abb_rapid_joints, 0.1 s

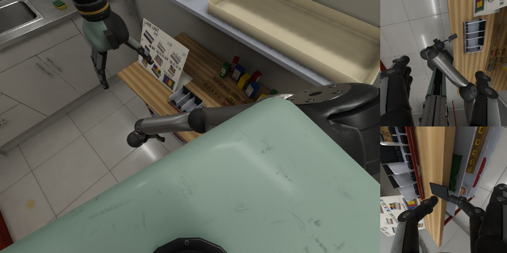R joints 36 -3 -74 53 -43 -97 -10, 505 -72 29, 36 -64 -68, -29 62 -73, 20, tips 0 -20 144, 23 99 133, 0 17 146, -23 99 132. L joints 130 3 -110 92 -71 39 -91, 484 -37 503, 0 0 -100, 0 -100 0, 126, tips 0 76 145, 23 -74 147, 0 -74 147, -23 -74 147. Torso joints 917. Base. Head -31 66. Camera 107 -30 820, 35 -21 -91, -52 -86 0
T_ROB_R: MoveAbsJ [35.6,-2.8,-74.4,52.6,-43.2,-97.3,-9.9], vmax, fine, tool0;
T_ROB_R: g_MoveTo 19.9;
T_ROB_R: Set_thumb [0.0,-20.2,144.3];
T_ROB_R: Set_index [23.0,98.5,132.8];
T_ROB_R: Set_middle [0.0,17.5,146.1];
T_ROB_R: Set_ring [-23.0,98.9,132.5];
T_ROB_L: MoveAbsJ [130.4,3.0,-109.9,92.4,-70.8,39.5,-90.9], vmax, fine, tool0;
T_ROB_L: g_MoveTo 126.1;
T_ROB_L: Set_thumb [0.0,75.7,144.9];
T_ROB_L: Set_index [23.0,-74.0,146.6];
T_ROB_L: Set_middle [0.0,-74.0,146.6];
T_ROB_L: Set_ring [-23.0,-74.0,146.6];
Set_torso [916.5];
Set_base [0.0,0.0,0.0];
Set_head [-31.1,66.0];

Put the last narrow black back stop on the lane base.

T_ROB_R: MoveAbsJ [36.4,-4.0,-77.6,50.0,-43.1,-96.8,-10.9], vmax, fine, tool0;
T_ROB_R: g_MoveTo 22.4;
T_ROB_R: Set_thumb [0.0,-21.1,144.5];
T_ROB_R: Set_index [23.0,102.5,128.7];
T_ROB_R: Set_middle [0.0,19.2,146.4];
T_ROB_R: Set_ring [-23.0,103.3,128.2];
Set_base [0.1,0.2,0.0];
